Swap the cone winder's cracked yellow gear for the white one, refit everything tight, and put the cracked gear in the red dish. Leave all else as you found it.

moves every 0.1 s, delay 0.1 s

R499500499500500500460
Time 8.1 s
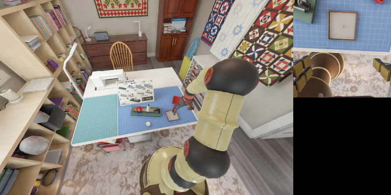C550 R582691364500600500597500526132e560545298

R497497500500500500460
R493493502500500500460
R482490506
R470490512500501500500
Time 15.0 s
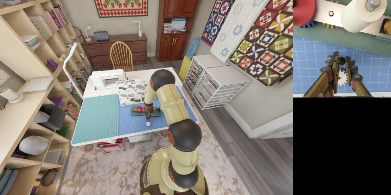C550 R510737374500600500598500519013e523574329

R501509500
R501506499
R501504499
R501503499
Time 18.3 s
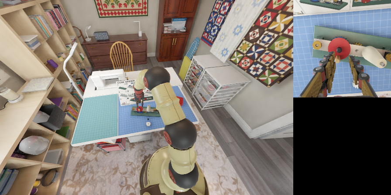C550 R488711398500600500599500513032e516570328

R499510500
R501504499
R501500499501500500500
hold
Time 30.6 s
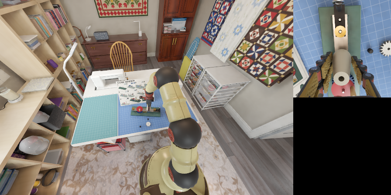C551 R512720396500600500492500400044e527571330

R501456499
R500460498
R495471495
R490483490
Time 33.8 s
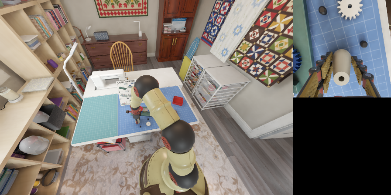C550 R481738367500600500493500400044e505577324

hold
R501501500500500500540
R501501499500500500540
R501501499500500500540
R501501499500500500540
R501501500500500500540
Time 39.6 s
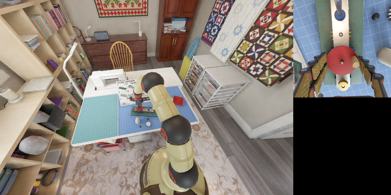C551 R487728399500600500492500400069e513581334

R499475499
R490474500
R479478501
R463487501
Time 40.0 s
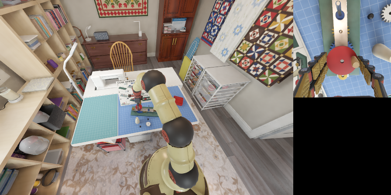C550 R484718399500600500492500400069e513576331

R452496501
R448507500
R449515501501499501500
R455526500
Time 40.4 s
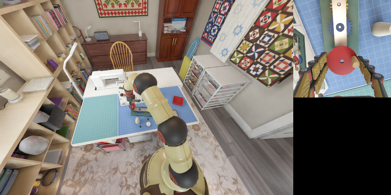C550 R465717400501600499492499400069e504579330

R461533501
R474538500
R486537500
R496526499
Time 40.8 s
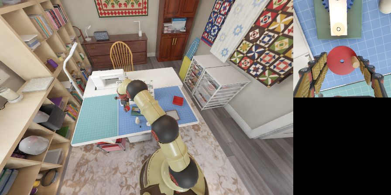C551 R450730401501600500493500400069e494592333

R501514499
R502508500
R502510499500500501500
R501509499
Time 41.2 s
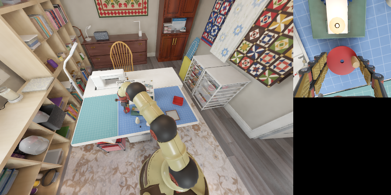C550 R449737401500600500493500400069e492597335

R501507500
R501504500
R502503499
hold
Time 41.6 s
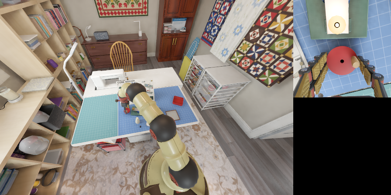C551 R450739401500600500493500400069e492599336

hold
hold
R501501499500500500514
R501501499500500500513
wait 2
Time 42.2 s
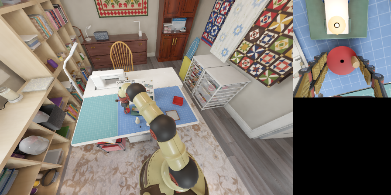C550 R450739401500600500493500400070e492599336

hold
hold
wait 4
R501499500
R501493500
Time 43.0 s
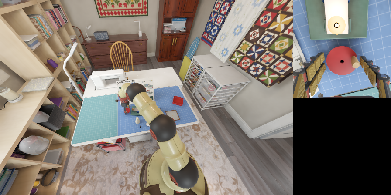C551 R450740401500600500493500400082e492599336

R501484499
R501475499
R502469499500501500500
R508472500500505500500
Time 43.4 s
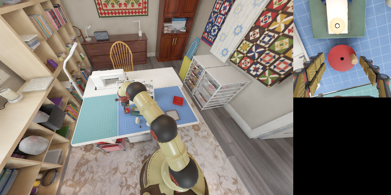C551 R450734400499600500493500400082e493595334

R516478500500510500500
R526484499499517500500
R533486500499523500500
R535490500500525500500
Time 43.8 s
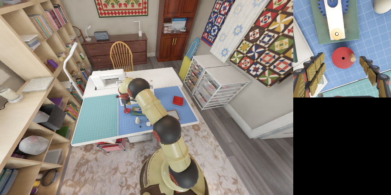C550 R455724401499600500479500402082e498587332

R532496499500523500500
R524502499500517499500
R515507499499510499500
R507506500500504500500
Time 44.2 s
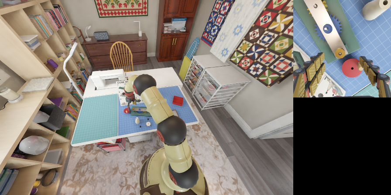C550 R467722401499600500450500414082e504582332

R503503499500502500500
hold
hold
hold
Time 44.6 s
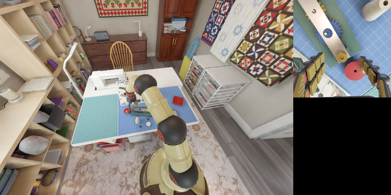C551 R469723400500600500446500416082e504583332

R501500500
hold
R501499500
hold
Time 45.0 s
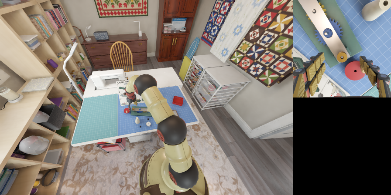C551 R469723400500600500446500416082e504583332

hold
hold
R501502499500499500460
R501504499
R501505499
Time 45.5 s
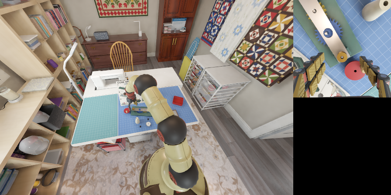C550 R469723401500600500447500415082e504583332

R501505499
R501504499
R502504499
R502505499
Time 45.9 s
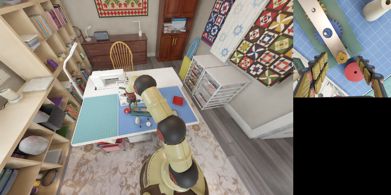C551 R469725400500600500447500415064e504584333

R501507499
R501509499
R501510499
hold
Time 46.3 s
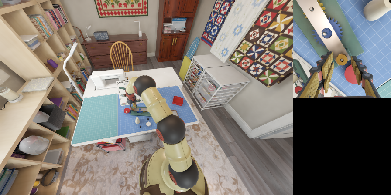C550 R469728400500600500447500415042e504586334

hold
R501500500
hold
hold
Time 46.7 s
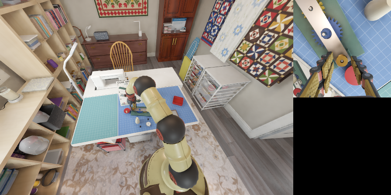C550 R469729400500600500447500415042e503586334

Re498498504
hold
hold
R501500499500500500479
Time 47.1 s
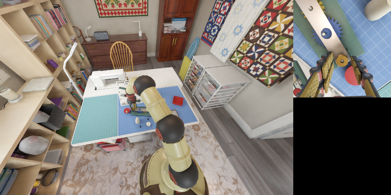C551 R469729400500600500447500415042e503586335

hold
hold
hold
hold
hold
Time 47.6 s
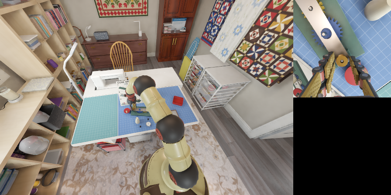C551 R469729400500600500447500415032e503586335

hold
hold
R501500499500500501493
R501500499500500501504
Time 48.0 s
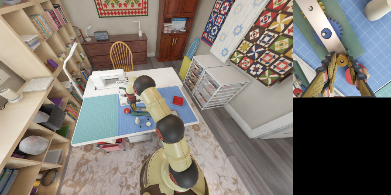C551 R469729400500600500447500415026e503586335

R501500499500489500500
R501500499500469500500
R501500499500451500500
R501500499500442500500
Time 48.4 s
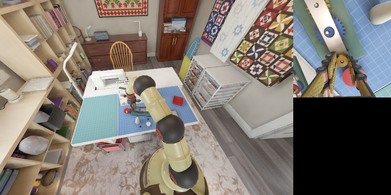C551 R469729400500600500464500407025e503586334

R501500499500438500500
R501500499500437500500
R502500499500437500500
R502500500500437500500
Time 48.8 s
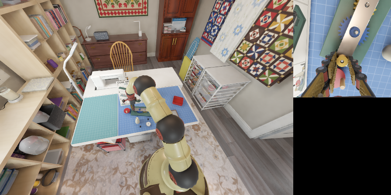C551 R469729400500600500546500411025e503586334

R502500500500437500500
R502500500500437500500
R502500500500436500500
R502500500500436500500
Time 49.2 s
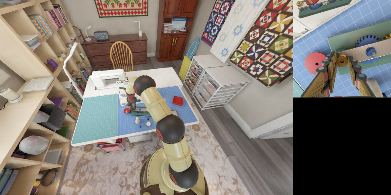C550 R469729401500600500598500480025e504586335

R502500500500437500500
R501500500500437500500
R501500500500437500500
R501500500500437500500
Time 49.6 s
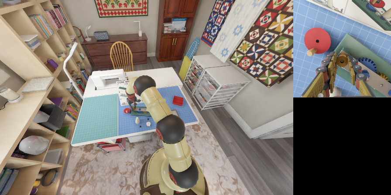C550 R469729401500600500577500564025e504586335

R501500501500437500500
R501500501500436500500
R501500501500436500500
R501500501500437500500
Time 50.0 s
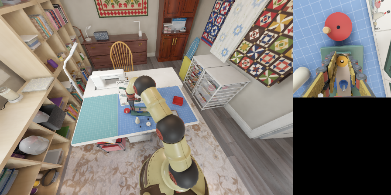C550 R469729401500600500498500600025e503586335

R501500500500437500500
R501500500501437500500
R501500500500439500500
R500500500500442500500
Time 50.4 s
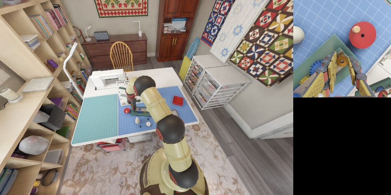C550 R469729401500600500421500561025e503586335

R500500500501456500500
R500500500501478500500
R500500500500494501500
hold
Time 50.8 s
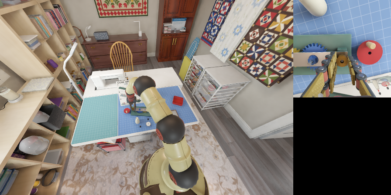C550 R469729401500600500400500505025e503586334

hold
hold
R500500500501500500514
R500500500501500500510
hold
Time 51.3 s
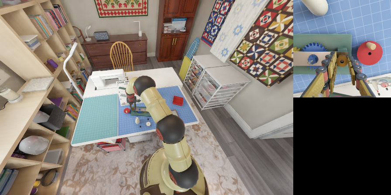C550 R469729401500600500400500503025e503586334

hold
hold
hold
R502500499500512501500
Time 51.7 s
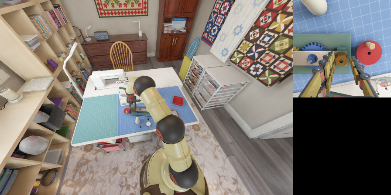C551 R469729401500600500400500504035e503586334

R502500499500532501500
R502500500500549500500
R501500500500558500500
R501501500500562500500
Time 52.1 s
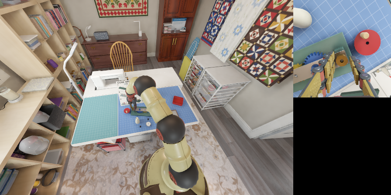C550 R469729401500600500414500550035e503586334

R501501499500563500500
R502500499500563500500
R501500499500563500500
R502500499500564500500
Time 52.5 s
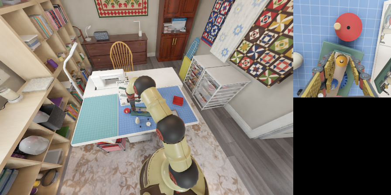C551 R469729401500600500485500599035e503586334

R501501499500564500500
R501500500500563501500
R501500499500563501500
R502500499500563500500
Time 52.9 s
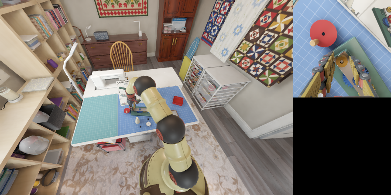C551 R469729401499600500568500573035e503586334

R502500499500563500500
R501500499500563500500
R501500499500563500500
R501501498500563500500
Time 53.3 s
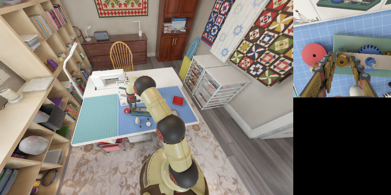C551 R469729401500600500600500493035e504586334

R501500499500563501500
R501500499500563501500
R501500499500563500500
R501501499500563500500
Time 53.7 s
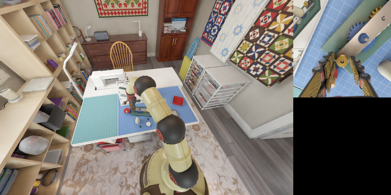C551 R469729401500600500557500418035e504586334

R500500499500563500500
R500500499500561500500
R500500499500558500500
R501500499500544500500
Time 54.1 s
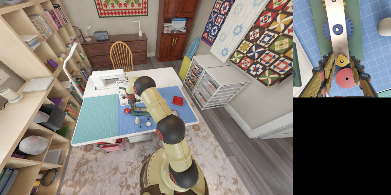C551 R469729400500600500474500404035e503586334

R501500500500522500500
R501500500501506500500
hold
hold
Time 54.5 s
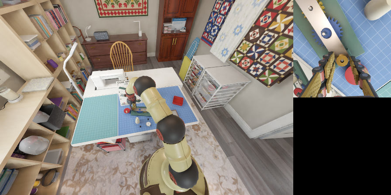C551 R469729400500600500446500416035e503587334

hold
R502500499500500501486
Re497499506
hold
hold
